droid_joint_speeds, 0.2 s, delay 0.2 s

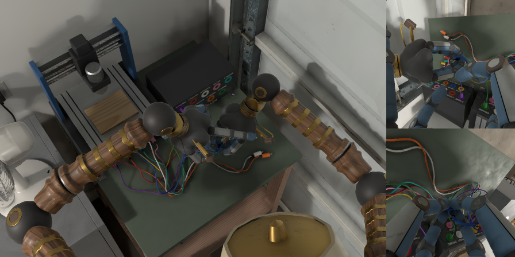R joints 28 58 -67 85 81 -92 -47, 706 8 955, -17 47 -86, -7 87 49, 8, tips 0 -13 178, 13 0 177, 0 14 178, -15 0 179. L joints 46 72 -75 119 75 -81 53, 667 48 1100, 26 -45 -86, -91 17 -37, 30, tips 0 25 163, 137 0 165, 0 -24 163, -141 0 162. Torso joints 355. Base. Camera 4 114 2301, 50 -2 -87, -9 -100 -3

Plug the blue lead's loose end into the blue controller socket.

[0.20, -0.17, -0.07, 0.13, -0.28, 0.57, -1.03, 1.00, 0.000, 0.000, 0.000, 0.000, 0.000, 0.000, 0.000, 0.000, 0.000, 0.000, 0.000, 0.000, 0.00, 0.00, 0.00, 0.00, 0.00, 0.00, 0.00, 0.84, 0.000, 0.000, 0.000, 0.020, 0.000, -0.018, 0.000, 0.000, 0.000, 0.000, 0.000, 0.000, -0.001, 0.000, 0.000, 0.00]
